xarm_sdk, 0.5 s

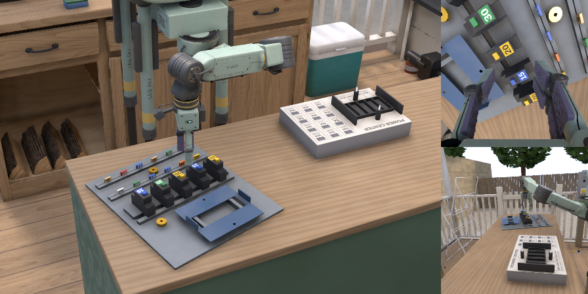R 667 -215 989, 0 0 -100, -97 24 0, 57. Base. Camera 2031 -745 2005, -75 34 -56, 41 91 2
arm.set_servo_cartesian([667.1, -215.4, 989.0, -180.0, 0.0, -104.1])
arm.set_gripper_position(403)
base.move(0.0, 0.0, 0.0)

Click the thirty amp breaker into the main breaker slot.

arm.set_servo_cartesian([691.8, -281.6, 982.8, -179.9, 0.1, -83.1])
base.move(0.0, 0.1, 0.0)
